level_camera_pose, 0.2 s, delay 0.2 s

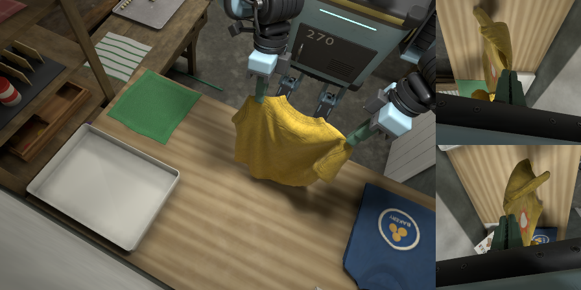R 121 525 403, 1 96 -27, 45 24 86, 2. L 314 522 294, -32 94 -9, -46 -23 -85, 2. Base. Camera 991, 4 89 46, 100 -4 0
R530631351501596473545524586002 L578630324468594491454477415002 B500500500

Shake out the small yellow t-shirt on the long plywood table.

R532623354500596471544526586003 L580622327467594490454475415000
